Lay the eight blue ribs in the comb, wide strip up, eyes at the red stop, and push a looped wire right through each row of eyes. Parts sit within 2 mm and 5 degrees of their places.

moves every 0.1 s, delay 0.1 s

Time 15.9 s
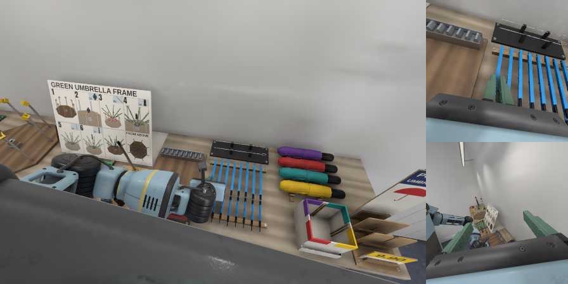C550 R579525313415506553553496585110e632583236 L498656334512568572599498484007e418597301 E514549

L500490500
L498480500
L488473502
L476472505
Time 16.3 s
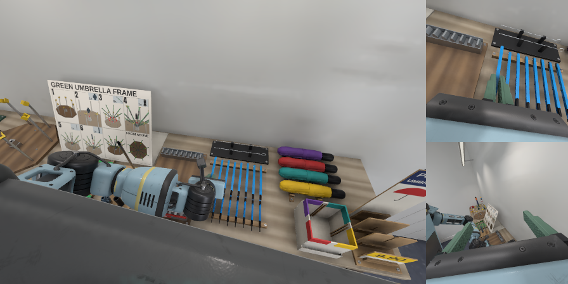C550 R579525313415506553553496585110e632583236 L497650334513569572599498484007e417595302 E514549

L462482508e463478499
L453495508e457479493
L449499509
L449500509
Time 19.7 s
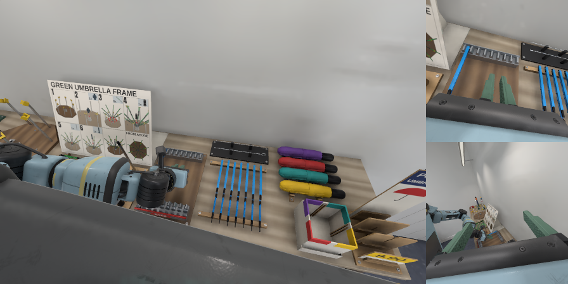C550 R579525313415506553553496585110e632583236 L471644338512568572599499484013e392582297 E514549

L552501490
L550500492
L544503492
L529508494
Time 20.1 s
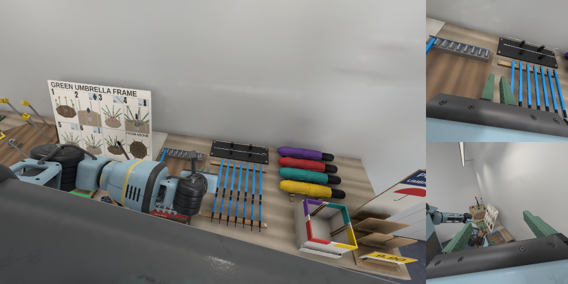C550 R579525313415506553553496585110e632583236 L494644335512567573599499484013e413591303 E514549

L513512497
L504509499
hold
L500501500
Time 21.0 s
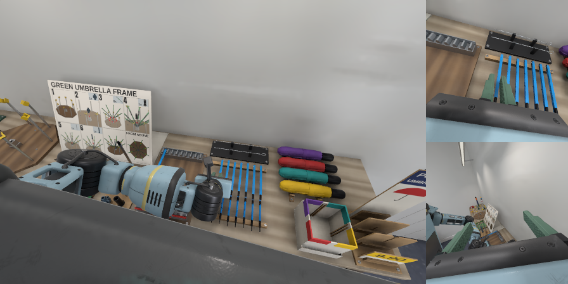C550 R579525313415506553553496585110e632583236 L503648334513567573599499484014e422595303 E514549

L505513500
L503513500
L501512500
L500510500500500501500
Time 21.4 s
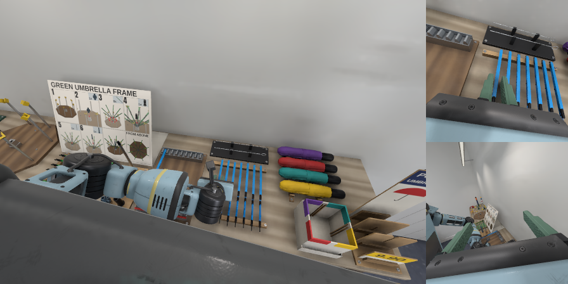C550 R579525313415506553553496585110e632583236 L504654334512567573599499484017e424597302 E514549

L500506499
hold
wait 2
L500500501500500500483
hold
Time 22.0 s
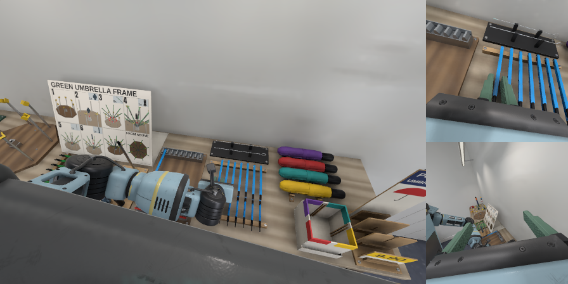C550 R579525313415506553553496585110e632583236 L505656333512567573599500484017e425598301 E514549

L500500500
hold
L500495500
L500485500
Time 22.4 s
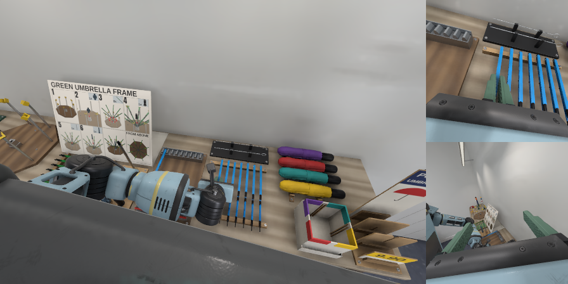C550 R579525313415506553553496585110e632583236 L504656334512567573599500484007e425598301 E514549

L493476501
L481472503
L468477507
L456489509
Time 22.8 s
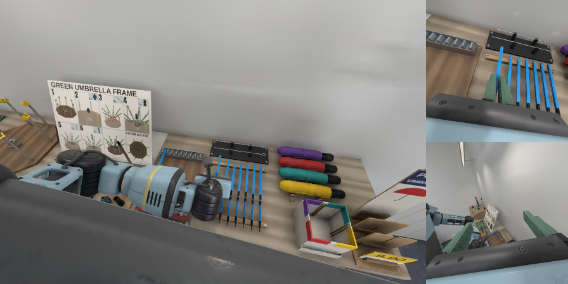C550 R579525313415506553553496585110e631583236 L501647334512567573599500484007e419594303 E514549

L449497509e452480492
L447500509e451478489
L448500509
L448501509
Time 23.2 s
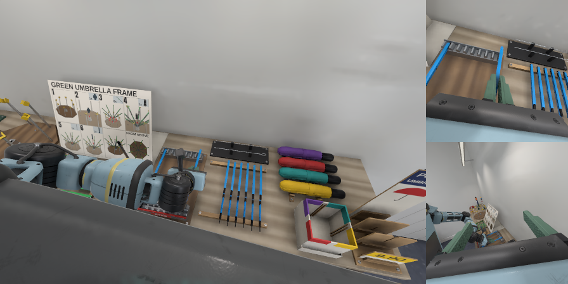C550 R579525313415506553553496585110e632583236 L480644337512567573599499484007e399586300 E514549

L449500509
L452500508
L462503507
L476508504
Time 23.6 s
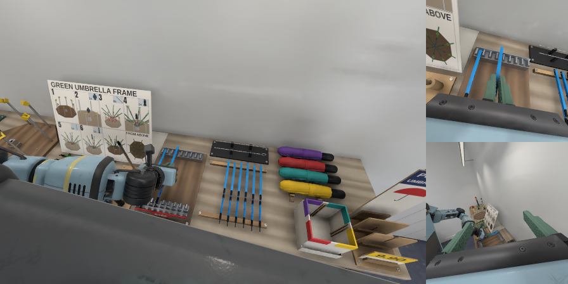C550 R579525313415506553553496585110e632583236 L457644341512567573599499484007e381576290 E514549

L488508502
hold
hold
hold
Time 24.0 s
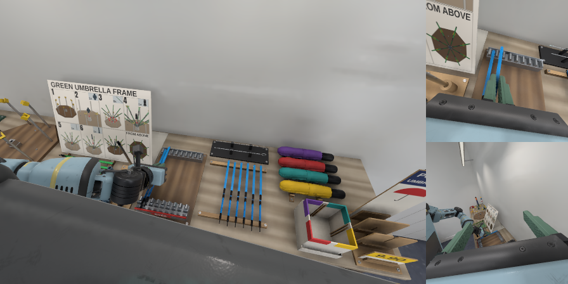C550 R579525313415506553553496585110e632583236 L450646342512567573599499485007e377574287 E514549

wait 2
L500506500
L500511499501500500500
L500512499
L501510500500500499500
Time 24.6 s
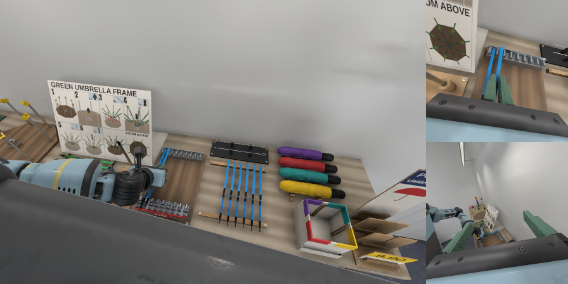C550 R579525313415506553553496585110e632583236 L450649341512567573599499485007e378575287 E514549

L500506500
hold
hold
hold
hold
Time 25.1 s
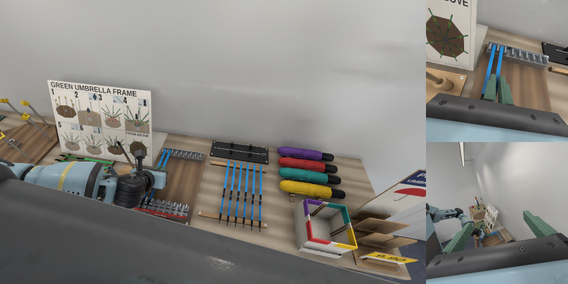C550 R579525313415506553553496585110e632583236 L450651342512567573599499485007e379577287 E514549

L501500499500500500510
L501499499500500500506
L502490499
L505480500
L520481498e509498511
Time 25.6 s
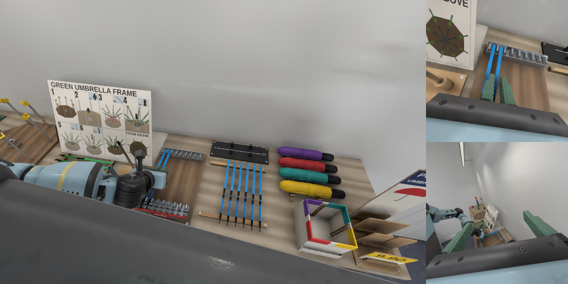C550 R579525313415506553553496585110e632583236 L451650341512567573599498485013e378576287 E514549

L538487495e524510520
L550494492e536520523
L553499491e542524523
L554500491
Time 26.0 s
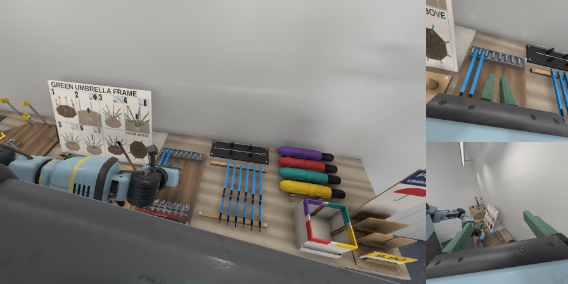C550 R579525313415506553553496585110e632583236 L465644339512567573599499485013e387580294 E514549

L554501491
L554500492501500500500
L552501492
L551501491
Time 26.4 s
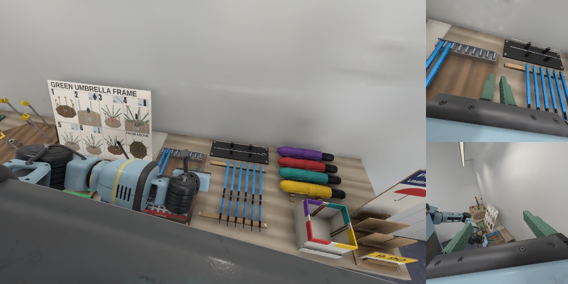C550 R579525313415506553553496585110e632583236 L489644336512567574599499485013e408590302 E514549

L546502492
L530508495
L514513497
L504509499
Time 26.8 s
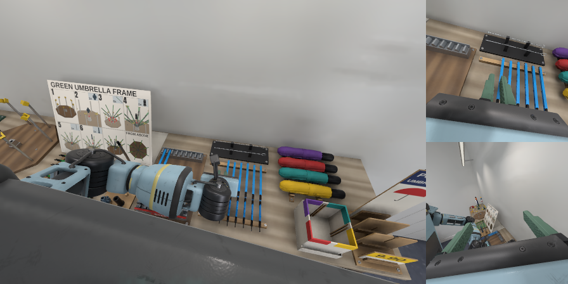C550 R579525313415506553553496585110e631583236 L508646333512566574599499485013e427596304 E514549

L501503500
hold
hold
hold
hold
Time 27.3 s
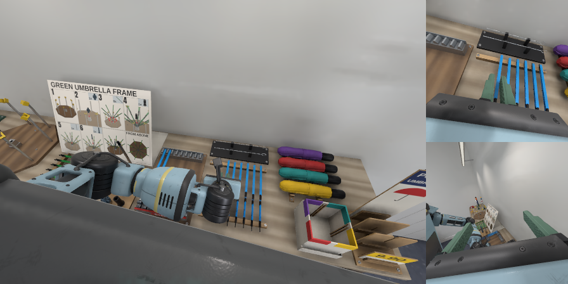C550 R579525313415506553553496585110e632583236 L509648333512566574599499484013e428597303 E514549

L502505499500500500504
L504510499
L504512499
L503513499
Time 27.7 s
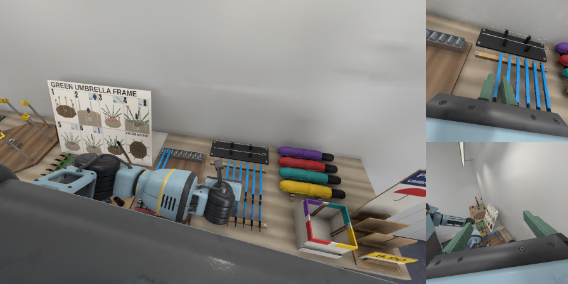C550 R579525313415506553553496585110e632583236 L510651333512566574599499485017e429598303 E514549

L502513499e504501499
L501510500e503500500
L500504500
hold
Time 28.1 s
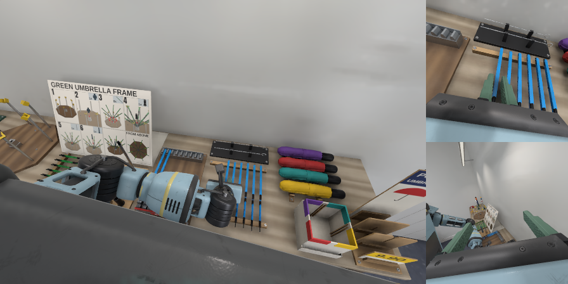C550 R579525313415506553553496585110e632583236 L511656333512566574599499485017e431599302 E514549

L500500500
hold
L500500500500501500483
hold
hold
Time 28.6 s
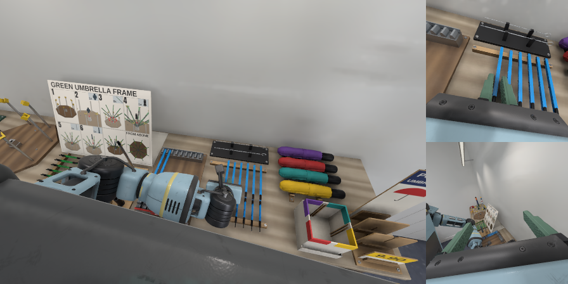C550 R579525313415506553553496585110e632583236 L511656333513566574599499484010e431599302 E514549

hold
L500498500
L500490500
L498480501
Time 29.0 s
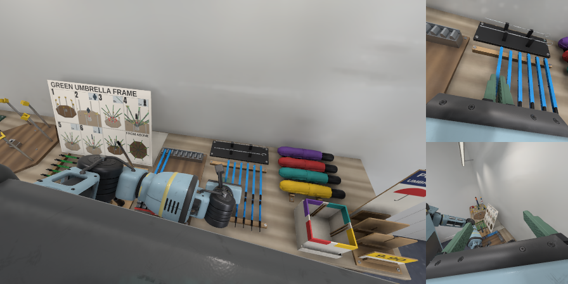C550 R579525313415506553553496585110e632583236 L511655333513566574599499484007e431599302 E514549

L487473502
L473473505500499500500
L460483507
L450494509
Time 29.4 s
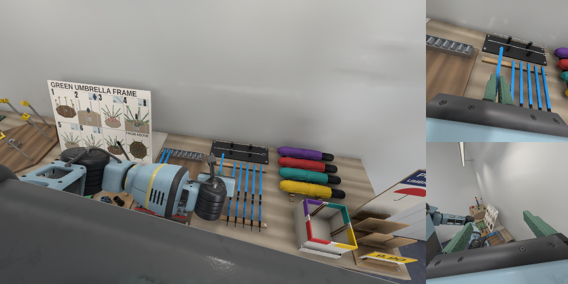C550 R579525313415506553553496585110e632583236 L503644334512566574599499484007e424595304 E514549

L446500509
L447501509501500500500
L447500509
L448500509
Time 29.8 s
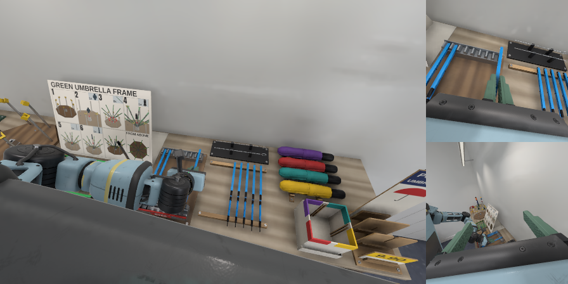C550 R579525313415506553553496585110e632583236 L479644337512566574599499484007e402588300 E514549

L450500508
L455501507e466477483
L468505505
L482508503
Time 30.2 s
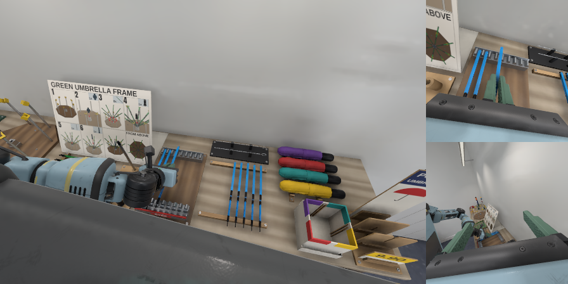C550 R579525313415506553553496585110e632583236 L460644340512566574599499485007e383578292 E514549

L492507502
hold
R500500500 L500500500
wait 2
L500506500
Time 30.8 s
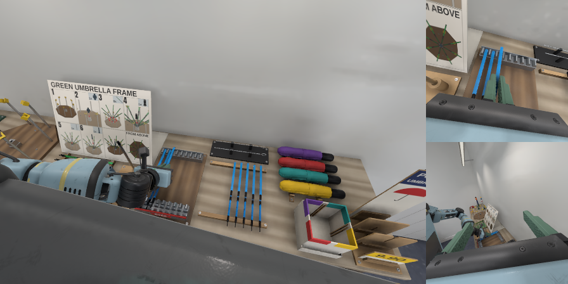C550 R579525313415506553553496585110e632583236 L455646341512566574599499485007e381576289 E514549

L500511499
L500512499
L500510499499501500500
L500506499
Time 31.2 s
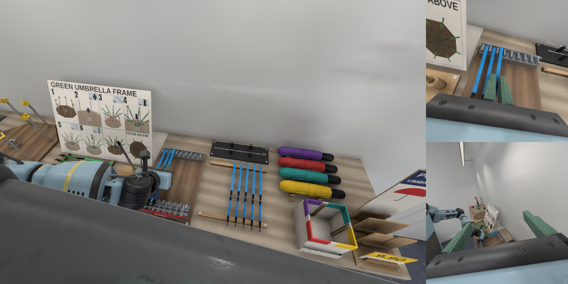C550 R579525313415506553553496585110e632583236 L455650341512566574599499485007e381578289 E514549

hold
hold
hold
L501500500500500500510
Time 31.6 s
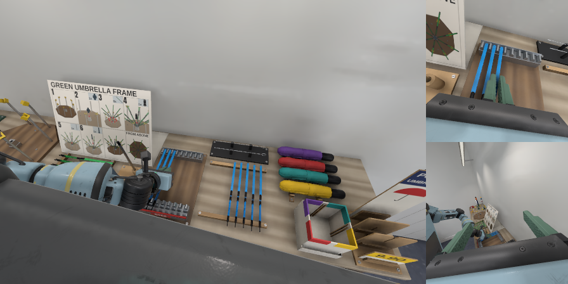C550 R579525313415506553553496585110e632583236 L455651341513566574599499484007e382578289 E514549

L501498499500500500506
L500489500
L504480500
L522481497
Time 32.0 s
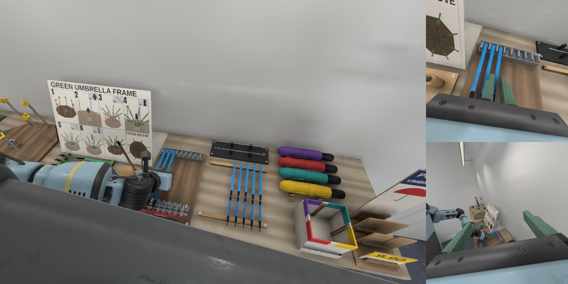C550 R579525313415506553553496585110e632583236 L456649340513567574599499484013e381578289 E514549

L540488493
L551494491
L554498491e547522522
L554500490501499500500e550521520
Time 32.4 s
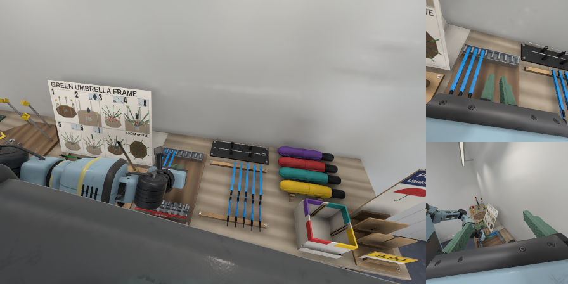C550 R579525313415506553553496585110e632583236 L471644338513567574599499484013e391583296 E514549

L555500490501500500500
L554501489
L554500490
L552501490
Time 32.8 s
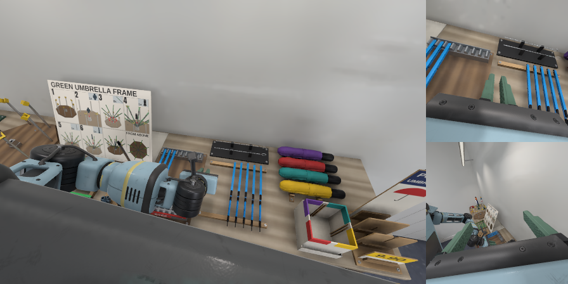C550 R579525313415506553553496585110e632583236 L495644334512566574599499484013e414592303 E514549

L546503491
L531508494
L515513497
L505510499
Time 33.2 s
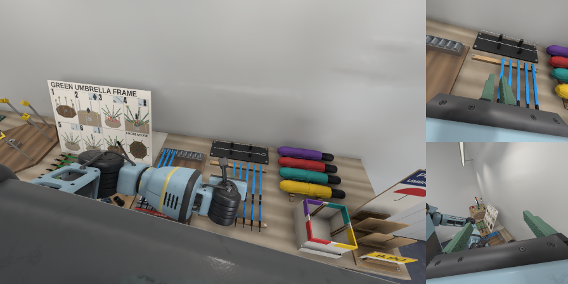C550 R579525313415506553553496585110e631583236 L514646331512566574599500484013e433597304 E514549

hold
hold
hold
hold
L502505500501500500504
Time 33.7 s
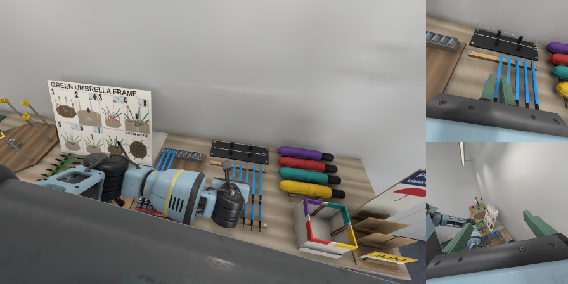C550 R579525313415506553553496585110e632583236 L516648331513566574599499484013e434598303 E514549

L504510500
L504513499
L503513500
L501512500
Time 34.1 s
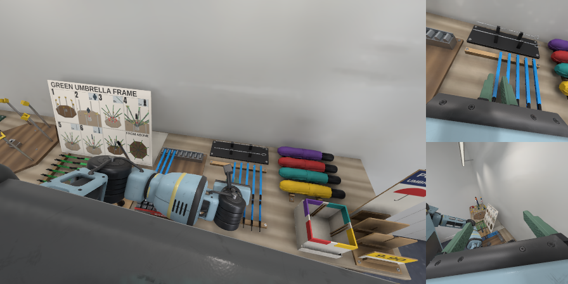C550 R579525313415506553553496585110e632583236 L517652331512565575599500484017e436600302 E514549

L500510500
hold
hold
L501500500
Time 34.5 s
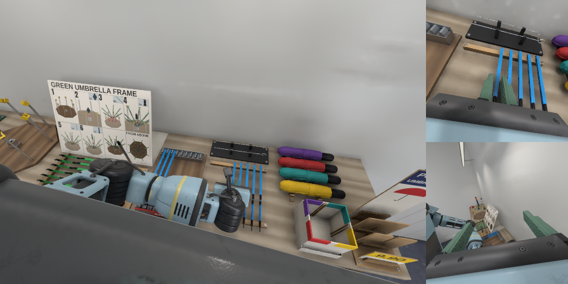C550 R579525313415506553553496585110e632583236 L517656331512565575599500484017e437601301 E514549

hold
L500500500500500500483
hold
hold
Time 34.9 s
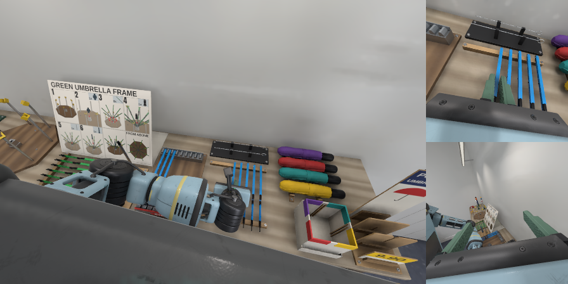C550 R579525313415506553553496585110e632583236 L517656331513565575599500484008e437601301 E514549

hold
L500499500
L500489500
L497479500
L486473503
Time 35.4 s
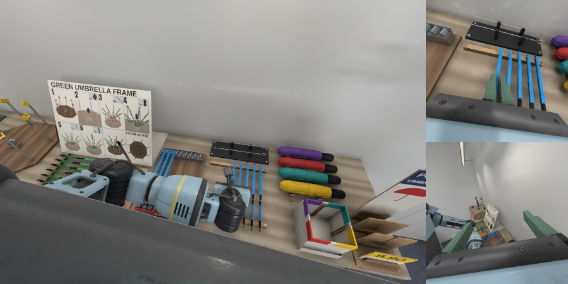C550 R579525313415506553553496585110e632583236 L517654331513565575599500484007e437601301 E514549

L472474506e471484510
L458484508e459484507
L449495509e451486500
L446500510e447485495
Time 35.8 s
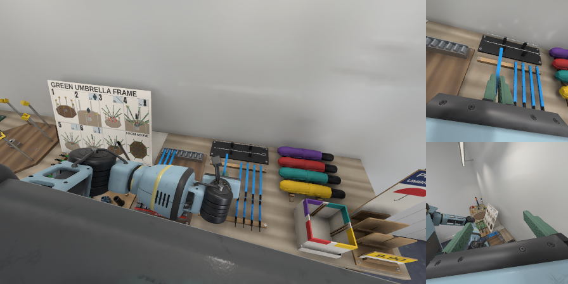C550 R579525313415506553553496585110e632583236 L506644333513565575599499484007e424595304 E514549

L446499511e448482491
L446500510e449481487
L446501509e451479484
L449501509e456478483
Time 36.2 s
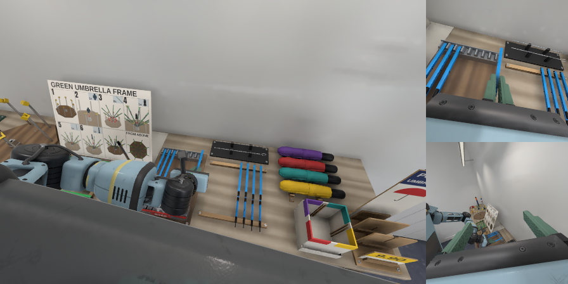C550 R579525313415506553553496585110e632583236 L482643337513565575599499484007e401587300 E514549

L454501509
L467505506
L481508504
L492506502
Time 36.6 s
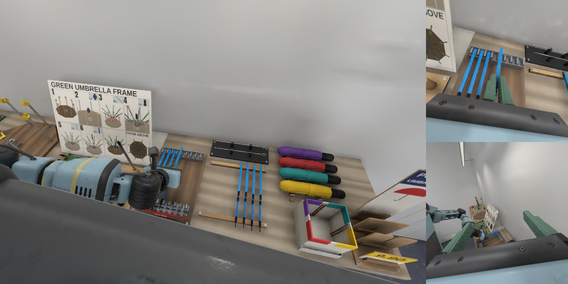C550 R579525313415506553553496585110e632583236 L462644340513565575599499484007e385579293 E514549

L498502500500499500500
hold
L501500500
hold
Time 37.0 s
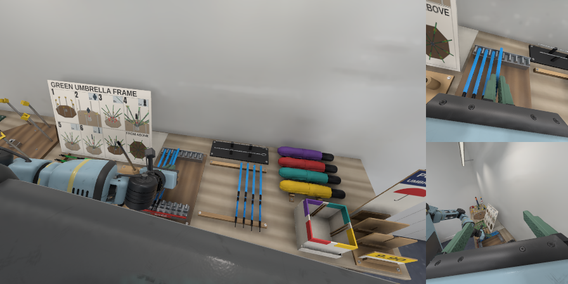C550 R579525313415506553553496585110e632583236 L460646340512565575599499485007e384579292 E514549

hold
L500505500
L500511500
L500513500
L500511500
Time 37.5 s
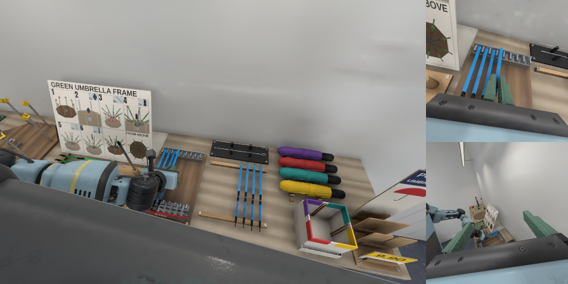C550 R579525313415506553553496585110e632583236 L460648340512565575599499485007e385580292 E514549

L500506500
hold
hold
L500500500500501500510
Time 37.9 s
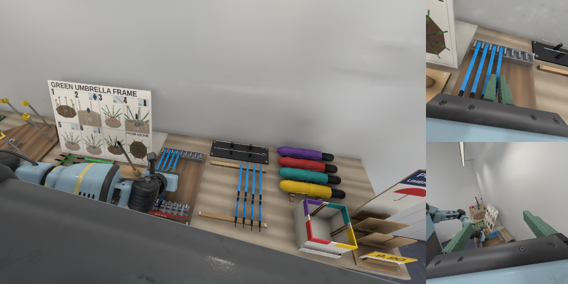C550 R579525313415506553553496585110e632583236 L460651340512565575599499485007e385581291 E514549

L501499500500501500506
L502489500500500500500
L505479499
L522481497
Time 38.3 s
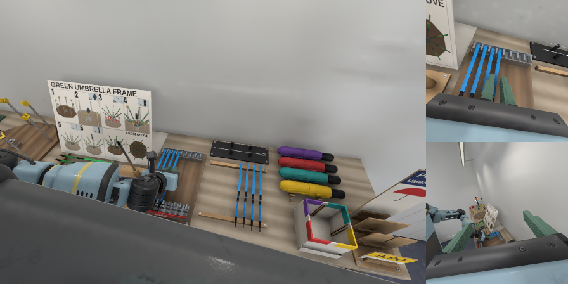C550 R579525313415506553553496585110e632583236 L461648340513565575599499484013e385580291 E514549

L541488494e531512519
L553495491e544519522
L555498491e549522518
L555500490e551522514
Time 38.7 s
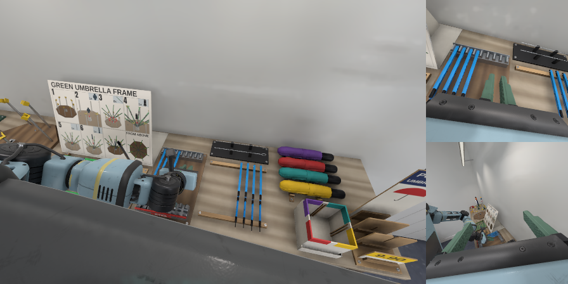C550 R579525313415506553553496585110e632583236 L479644337513565575599499484013e396585298 E514549

L554500490e553519511
L555500490501500499500e554517508
L555500490
L553501491
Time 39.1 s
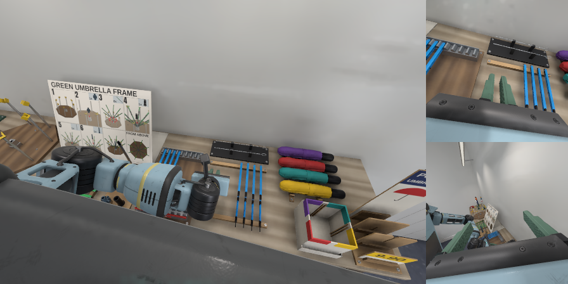C550 R579525313415506553553496585110e632583236 L504644334513564575599499484013e419593304 E514549

L548502492
L532508494
L516513496
L505510499
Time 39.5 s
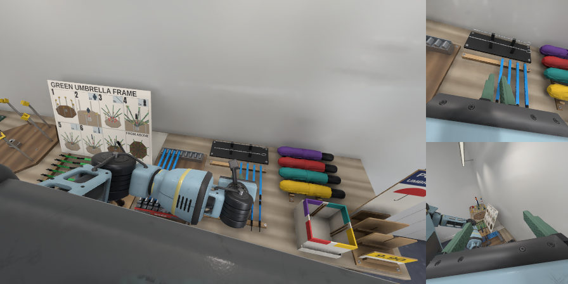C550 R579525313415506553553496585110e631583236 L521646331513564575599499484013e439598303 E514549

hold
hold
hold
hold
L502505499500500500504
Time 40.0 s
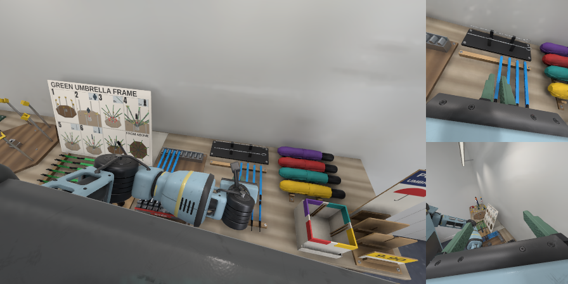C550 R579525313415506553553496585110e632583236 L522648331513564575599499484013e441599303 E514549

L505510499
L505513499
L503514499
L501513499
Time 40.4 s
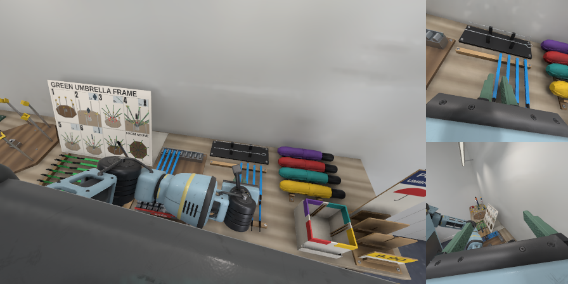C550 R579525313415506553553496585110e632583236 L523652331513564575599499484017e442600301 E514549

L500510500
L500505500
L500502500500500501500
hold
